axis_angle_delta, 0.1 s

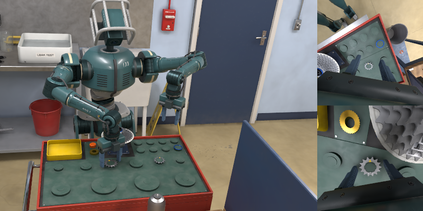R 559 -128 982, 0 0 -100, -30 95 0, 75. L 501 164 1121, 1 0 -100, 75 66 0, 54. Base. Camera 1816 -495 1898, -82 37 -43, 37 92 9

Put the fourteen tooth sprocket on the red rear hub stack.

right position: 0.0 0.0 0.0
left position: 1.0 3.6 -3.2; rotation: 0.83 -0.40 0.39 0.2
base: 0.0 0.0 0.0
